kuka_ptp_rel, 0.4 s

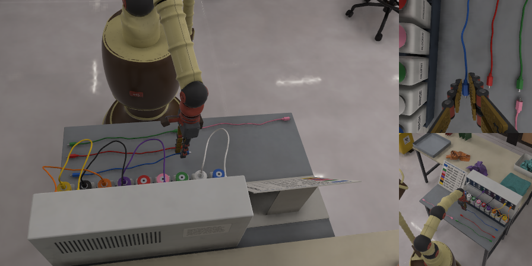R joints -28 -8 79 54 -9 51 -78, 562 250 797, 13 -7 -99, -92 -37 -9, 14. Torso joints 89. Base. Camera 1243 291 1904, -57 1 -82, -10 99 8

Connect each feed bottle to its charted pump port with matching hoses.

PTP_REL {A1 -12.04, A2 -12.90, A3 6.94, A4 8.36, A5 -28.52, A6 -4.35, A7 17.08}
GRIP(0.3)
SET_torso({t1 6.6})
